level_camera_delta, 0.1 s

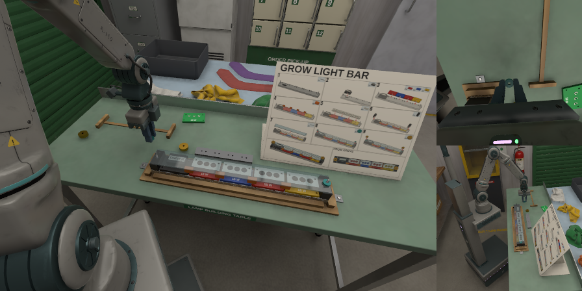R -215 453 497, 0 100 0, 19 0 98, 18. Base. Camera 509, 1 71 71, 100 -1 0

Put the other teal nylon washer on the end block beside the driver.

R517464461500500500492 B500500500
